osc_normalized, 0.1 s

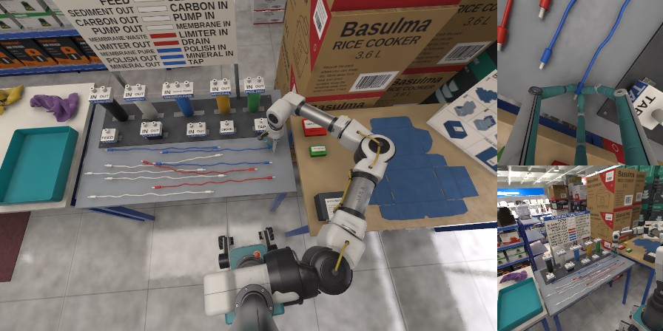R 609 -206 772, 0 0 -100, 99 -11 0, 9, tips 0 -13 199, 5 6 197, -9 8 198. Base. Camera 155 -17 1739, 35 -5 -93, -16 -99 0

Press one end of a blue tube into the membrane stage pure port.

[-0.027, 0.004, 0.005, -0.035, 0.000, 0.000, 1.00, 0.000, -0.013, 0.007, 0.042, 0.012, 0.023, -0.035, 0.009, 0.017, 0.000, 0.000, 0.000]
